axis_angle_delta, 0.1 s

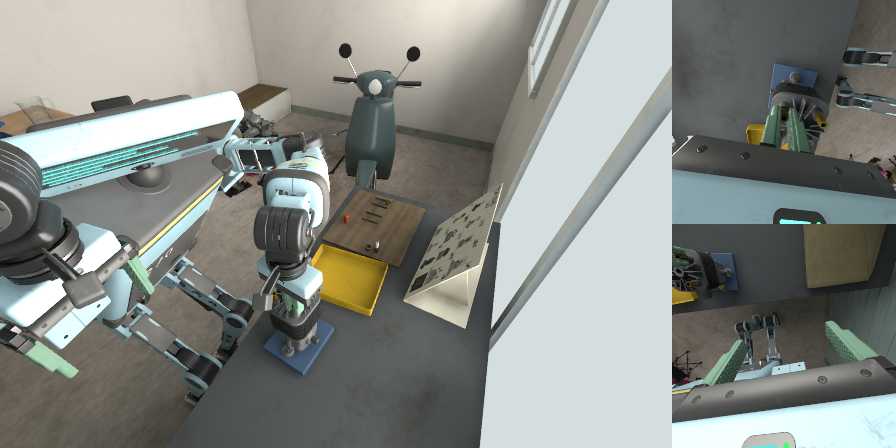R 335 -272 1125, 0 0 -100, 0 -100 0, 110. L 492 -78 958, 0 0 -100, -97 25 0, 10. Base. Camera 677 -371 1484, -24 70 -67, 95 33 0

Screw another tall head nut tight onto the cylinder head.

right position: 0.0 0.0 0.0
left position: 0.1 0.1 -0.1; rotation: 0.00 0.00 -1.00 22.9; gripper: 0.0
base: 0.0 0.0 0.0
